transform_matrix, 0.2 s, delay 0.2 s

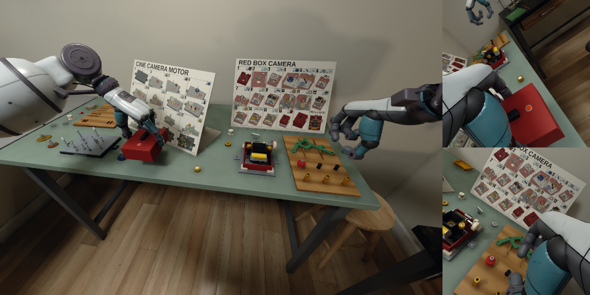R 652 -250 144, 2 11 -99, 99 13 4, 16, tips 24 32 133, 26 84 135, 9 54 93. L 665 332 93, 1 -1 -100, 0 100 -1, 59, tips 21 -5 153, 21 -114 155, 9 -55 79. Base. Head 9 39. Camera 262 13 422, 77 12 -63, 15 -99 0
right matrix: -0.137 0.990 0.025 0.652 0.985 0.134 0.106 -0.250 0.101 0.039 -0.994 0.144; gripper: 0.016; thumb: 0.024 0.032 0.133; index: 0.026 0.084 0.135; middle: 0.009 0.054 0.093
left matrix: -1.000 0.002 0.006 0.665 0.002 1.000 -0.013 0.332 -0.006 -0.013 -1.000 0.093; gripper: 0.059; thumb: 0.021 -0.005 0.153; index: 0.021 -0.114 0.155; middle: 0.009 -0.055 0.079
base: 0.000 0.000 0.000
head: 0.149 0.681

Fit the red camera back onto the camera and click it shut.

right matrix: -0.137 0.990 0.025 0.652 0.985 0.134 0.106 -0.250 0.102 0.039 -0.994 0.144; gripper: 0.017
left matrix: -1.000 0.003 0.004 0.653 0.003 1.000 -0.013 0.251 -0.004 -0.013 -1.000 0.125; gripper: 0.044; thumb: 0.024 -0.048 0.148; index: 0.025 -0.070 0.151
head: 0.148 0.681
